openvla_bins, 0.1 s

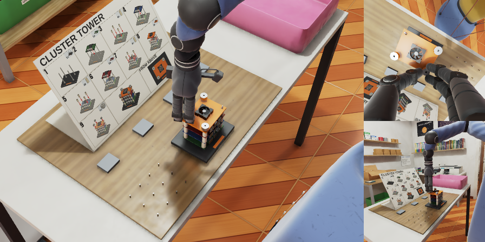R 12 -27 1232, 0 61 79, -18 78 -60, 4, tips 0 -14 177, 15 13 178, -15 12 178. Camera 1088, 0 -62 -78

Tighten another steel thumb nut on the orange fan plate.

129 128 128 128 151 157 0 128 128 128 128 128 128 128 128 128
